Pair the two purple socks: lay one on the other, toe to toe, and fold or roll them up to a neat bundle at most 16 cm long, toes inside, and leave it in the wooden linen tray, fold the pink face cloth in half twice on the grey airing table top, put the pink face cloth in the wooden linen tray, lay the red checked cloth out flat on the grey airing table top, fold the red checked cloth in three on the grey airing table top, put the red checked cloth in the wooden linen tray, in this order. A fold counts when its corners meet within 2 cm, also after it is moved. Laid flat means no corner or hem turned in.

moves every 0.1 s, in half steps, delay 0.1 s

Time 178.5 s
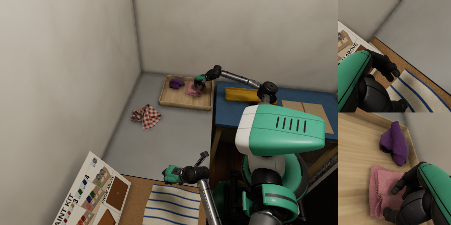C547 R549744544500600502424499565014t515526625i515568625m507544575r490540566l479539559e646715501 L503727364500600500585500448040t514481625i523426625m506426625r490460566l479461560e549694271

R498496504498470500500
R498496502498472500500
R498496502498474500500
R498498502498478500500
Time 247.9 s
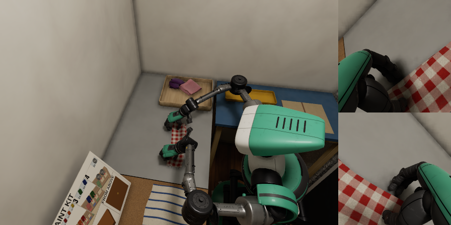C547 R504758464502600500400502501035t515522624i524572625m506572625r490540566l478539559e601707508 L498760413502600499596498471036t515479624i524428625m507428625r490460566l478461559e522693322

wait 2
R500504500 L500502500
R500506500 L500506500
R502508500 L500510498
R502508500t500503500i500499500m500498500 L500510498t500497500i500502500m500503500
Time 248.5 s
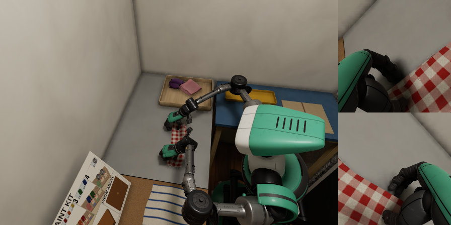C547 R504758464502600500400502501035t515522624i524572625m506572625r490540566l478539559e601707508 L498760414502600499596498471036t515479624i524428625m507428625r490460566l478461559e522693323

R502506500t501505500i500496500m500496500 L502510498t500495500i500504500m500505500
R504506500 L504510498m500505500
R506506500t501504500i500497500m500496500 L506510498i500504500m500505500
Rt501504500i500496500m500496500 L504508498t500497500i500504500m500505500
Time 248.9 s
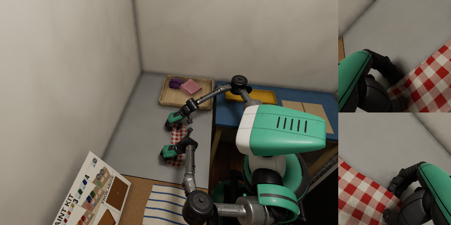C547 R505759464501600500400501501028t514525624i524568625m506569625r490540566l478539559e602707508 L499760413502600500596498471028t515475624i524431625m507433625r490460566l478461559e522693322

R504504502m500496500 L504508498t500497500i500504500m500505500
R506504502t501503500i500496500m500496500 L504508498i500504501m500505500
R506506500t501503500i500496500m500496500 L506508496t500498501i500504500m500506500
R506504500t500503500m500496500 L506508496t500498501i500505500m500506500
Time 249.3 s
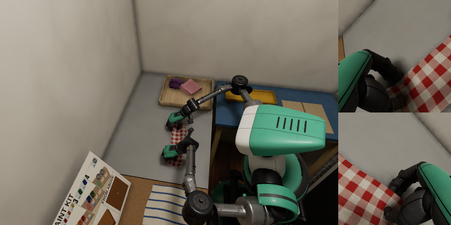C547 R506759464502600500400502501021t515529624i524565625m506564625r490540566l478539559e603708508 L500760413502600500596498471020t515472624i524435625m507438626r490460566l478461559e522693322

R506504500i500496500m500496500 L506508498t500498501i500506500m499506500
R506506500t500502500i500496500m500496500 L506508498t500497501i500505500m499506500
R506508500t500502501m500496501 L506510498t500497500i500506499m500506499
R508508499i500496500m500496500 L506510496t500496500i500507499m500506499
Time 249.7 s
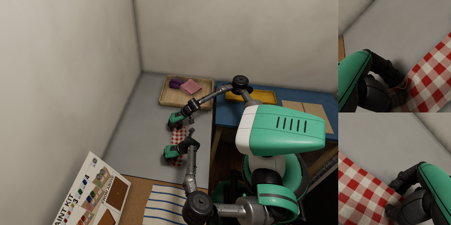C547 R507759464501600500400501501012t514533623i524560625m506559625r490540566l478539559e604708508 L501760413502600500596498471010t515468624i524441626m506444626r490460566l478461559e522693322

R508508501t501502501i500496500m500495500 L506508496t499496500m500506499
R506508502t501502501i500496500m500495500 L504508498i500504500m500506499
Rt501502501i500495500m500495500 Lt499496500i500505500m500506499
R502510500t500502501i500495500m500495500 L502510498m500502499
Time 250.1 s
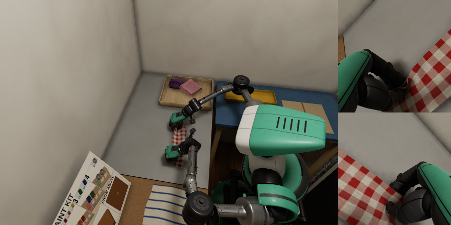C547 R508759464501600500400501501002t515538624i524557625m506554626r490540566l478539559e605708508 L502760412502600500596498472001t516464625i524447625m507448626r490460566l478461559e522693321

Rt500504500i500494499m500494499 Lt499499500i499506499
Rt501500500i499493499m500493499 Lt500486495i498506497m498510495r500500499
Ri499493498m500497498 Lt502474489i496512495m498516492r500500497l501499498
Rt500504499i499495499m500496498 Lt504464482i495516492m497520488
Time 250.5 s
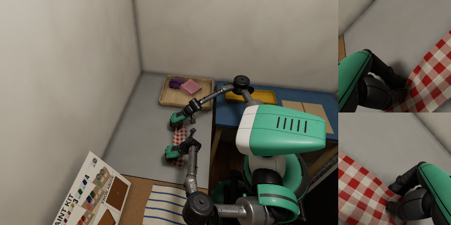C547 R508758464501600500400501501000t515538625i525554626m507552627r490540566l478539559e605708508 L502760412502600500596498471000t516465625i524451625m507448627r490460566l478461559e522693321

R502512502t502517495i497493497m499491495r500500499l500500499 Lr500500497l501499497
Rt503528488i495487494m498485491r500500497l501500497 L500510498498500500500r500500497
Rt505536482i494482491m497480488 Ll500500498
R500510502r500500497 Lm497518489r500500497l500500498
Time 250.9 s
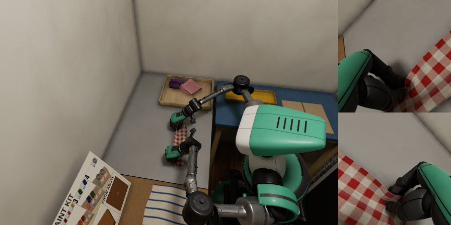C547 R508759464501600500400501501000t515539625i523552626m507552627r490540565l478539558e605708508 L503760412502600500596498471000t515463624i522449626m507451626r490460562l479460556e522693321

Rr500500497l501501497 Ll500500498
Ri494484492 Lr500499497l500499498
Ri494484492r500500497 Ll500499498
Rr500500497l500500498 Lr500499498l500499498
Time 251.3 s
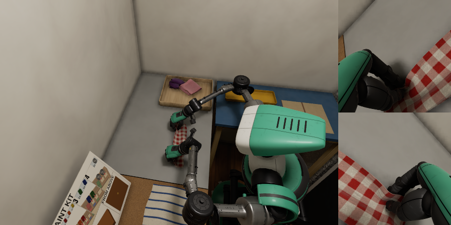C547 R508759464501600500400501501000t515539624i526550625m507552627r490540561l479540555e605708508 L503760412502600500596498471000t515463624i522449626m507451626r490460559l479460554e522693322

Ri493485493l500500498 Ll500499498
Ri495484492r500501498 Lr500499499
R500508502l500501499 L500508498
R502490500r499501499l500501499 L502490500r499499499
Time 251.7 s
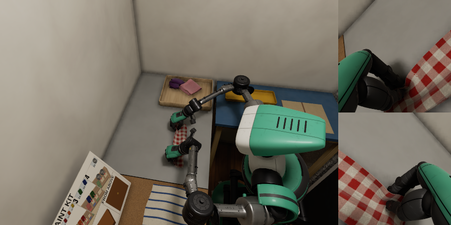C547 R508759464501600500400501501000t515540624i525551625m507552627r491541558l479540552e605708508 L503760412502600499596498471000t515463624i522449626m507451626r490458557l478458551e522693322

R502468498r499501499 L502470502r499499499
R502448502500504500500l500501499 L498452506500504500500
R504440506500506500500r500501499 L493444513500508500500
R505444512500510500500r500501499 L485446521500510500500
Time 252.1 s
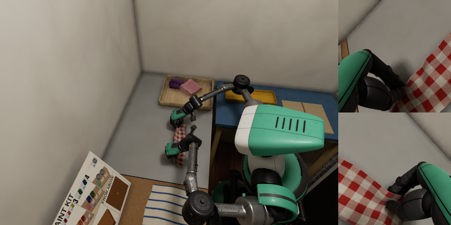C547 R509751464501600500400501503000t515540624i525550625m507552627r490542557l478541551e605707508 L502753413502600499595498470000t515463624i522449626m507451626r490458556l478458551e522691321

R501452516500514500500 L480452525500514500500e505482510
R499456516500514500500r500501499 L480456525500514500500e505482512
R501458514500512500500 L482458523500512500500
R501472508500508500500 L489472515500508500500
